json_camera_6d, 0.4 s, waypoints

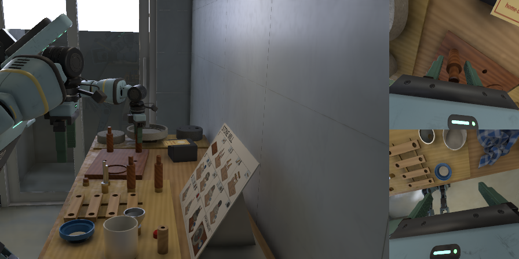R -306 48 923, -3 97 24, 13 24 -96, 110. L -256 41 1750, -1 97 25, 35 24 -91, 50. Base. Camera 1358, 3 -97 -24
{"right": {"position": [-0.306, 0.048, 0.923], "rotation": [0.991, 0.001, 0.135, 0.130, 0.238, -0.962], "gripper": 0.110}, "left": {"position": [-0.256, 0.041, 1.750], "rotation": [0.936, -0.075, 0.344, 0.352, 0.239, -0.905], "gripper": 0.050}, "base": [0.000, 0.000, 0.000]}

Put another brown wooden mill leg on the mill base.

{"right": {"position": [-0.306, 0.048, 0.923], "rotation": [0.991, 0.001, 0.135, 0.131, 0.238, -0.962], "gripper": 0.110}, "left": {"position": [-0.254, -0.023, 1.727], "rotation": [0.936, -0.076, 0.344, 0.352, 0.238, -0.905], "gripper": 0.050}, "base": [0.000, 0.000, 0.000]}
